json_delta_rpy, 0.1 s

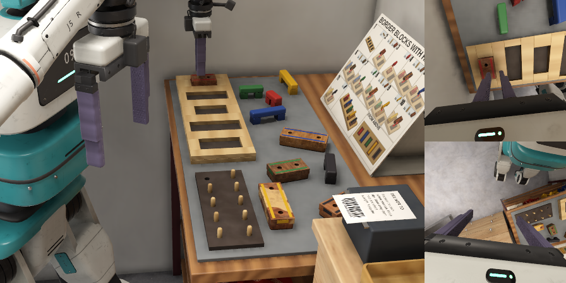R 334 -164 1154, 0 0 -100, 0 100 0, 128. L 132 655 907, 0 0 -100, 48 -88 0, 25. Base. Camera 735 -833 1591, -31 81 -50, 93 36 2

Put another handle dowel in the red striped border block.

{"left": {"position": {"x": 14.7, "y": -23.5, "z": 0.0}}}
